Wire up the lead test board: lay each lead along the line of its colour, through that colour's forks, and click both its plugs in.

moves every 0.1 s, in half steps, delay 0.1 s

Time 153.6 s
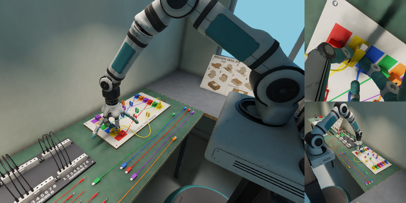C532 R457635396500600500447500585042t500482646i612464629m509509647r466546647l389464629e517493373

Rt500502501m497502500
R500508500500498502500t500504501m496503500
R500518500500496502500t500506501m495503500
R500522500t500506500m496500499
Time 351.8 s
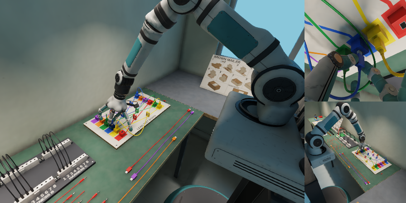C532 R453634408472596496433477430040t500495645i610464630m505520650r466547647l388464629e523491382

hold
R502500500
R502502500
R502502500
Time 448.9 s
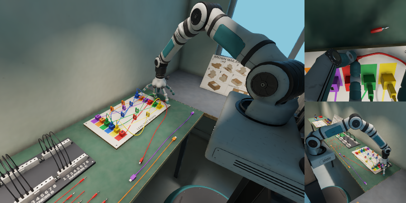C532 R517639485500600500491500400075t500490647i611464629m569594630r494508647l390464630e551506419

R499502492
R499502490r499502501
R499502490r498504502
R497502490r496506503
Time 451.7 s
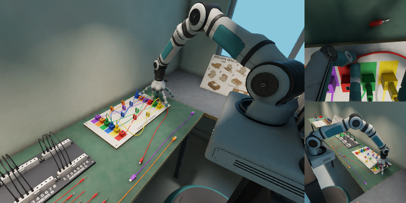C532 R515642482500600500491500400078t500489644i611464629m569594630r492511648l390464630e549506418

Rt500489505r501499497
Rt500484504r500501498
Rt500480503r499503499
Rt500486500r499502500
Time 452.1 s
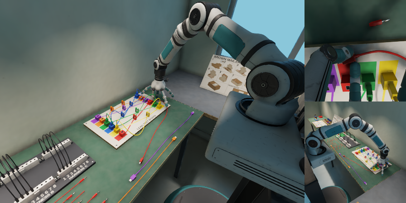C532 R515641482500600500491500400084t500478649i611464629m569594630r493509646l390464630e549506418

Rt500502499r500500501
Rt500511498
Rt500512498
Rt500508498
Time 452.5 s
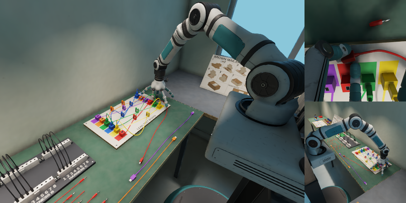C532 R515642482500600500491500400085t500478648i611464629m569594630r493510647l390464630e549506418

hold
Rt500502500
hold
hold
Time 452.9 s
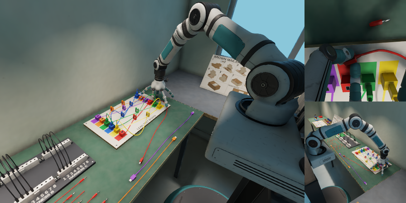C532 R515642482500600500491500400081t500484647i611464629m569594630r493510647l390464630e549506418

hold
hold
hold
hold
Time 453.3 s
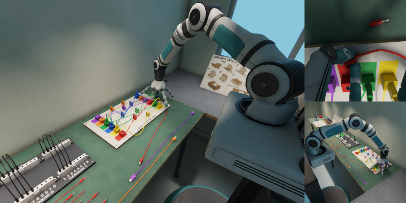C532 R515642482500600500491500400081t500484647i611464629m569594630r493510647l390464630e549506418

hold
R502498500
R504500502
R506502505
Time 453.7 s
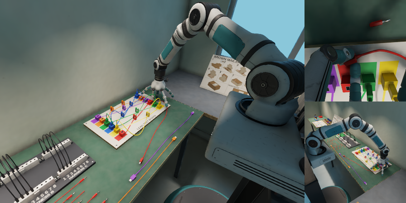C532 R515642482500600500491500400081t500484647i611464629m569594630r493510647l390464630e549506418

R504502504
R502500502
hold
hold
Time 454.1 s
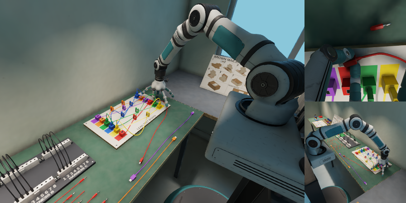C532 R516642483500600500491500400081t500484647i611464629m569594630r493510647l390464630e550507419

R502496500
R504496504
R503498506
R503498506
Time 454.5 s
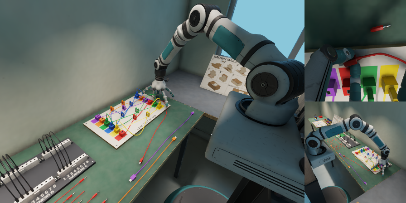C532 R516642484500600500491500400081t500484647i611464629m569594630r493510647l390464630e550507419

R504498504
R504498502
R502496500
R500494498
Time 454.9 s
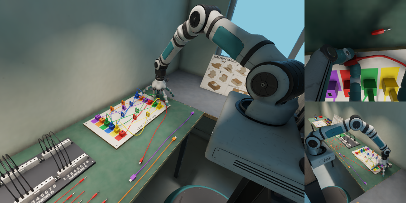C532 R517642485500600500491500400081t500484647i611464629m569594630r493510647l390464630e550508420

R500486498
R502478498
R504476502
R504480504
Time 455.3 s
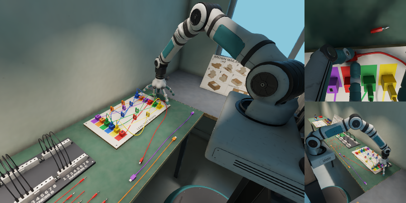C532 R517639485500600500491500400081t500484647i611464629m569594630r493510647l390464630e551506419

R502488502
R502494500
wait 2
Rt500506500
hold
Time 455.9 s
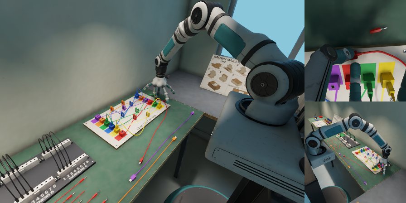C532 R517637486500600500491500400081t500484647i611464629m569594630r493510647l390464630e551505419

hold
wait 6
Rr501498500
hold
hold
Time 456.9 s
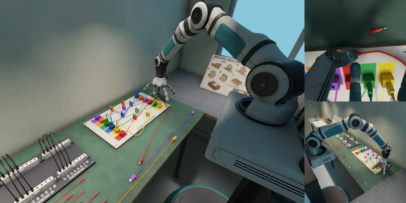C532 R517637486500600500491500400077t500490647i611464629m569594630r493510647l390464630e551505419

hold
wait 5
R502502502500506500500
R504508504500512500500
R504508502500510500500
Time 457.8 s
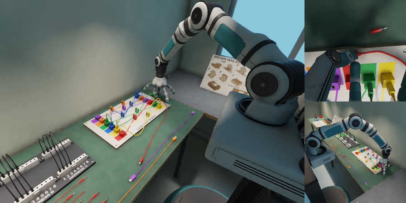C532 R517637486500600500489500401076t500490647i611464629m569594630r494508647l390464630e551506419

R502506498
R500502496
R499502492
R497502490
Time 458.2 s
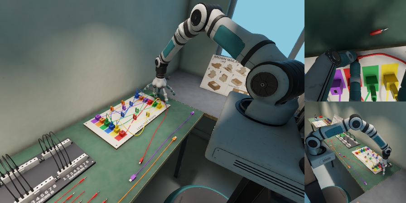C532 R517639486500600500484500401075t500490647i611464629m569594630r494508646l390464630e551507420

R497502490r499503502
R497502490r499505503
R497504490r497508505
R497506488r496511506
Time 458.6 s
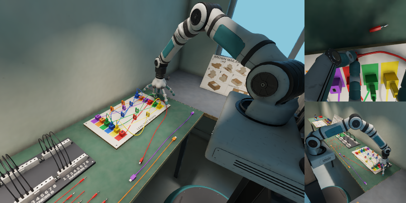C532 R516639485500600500484500401073t500490647i611464629m569594630r495505645l390464630e551506419

R499506488r495513507
R499506492r497507503
R499500494r501497498
R499500494r502492496
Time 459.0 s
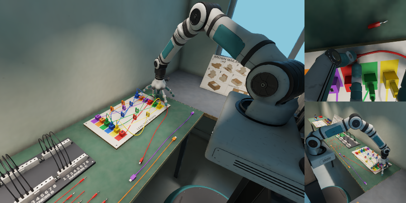C532 R516640483500600500484500401081t500490647i611464629m569594630r491517651l390464630e550506419

Rr502493496
hold
Rr501498499
hold
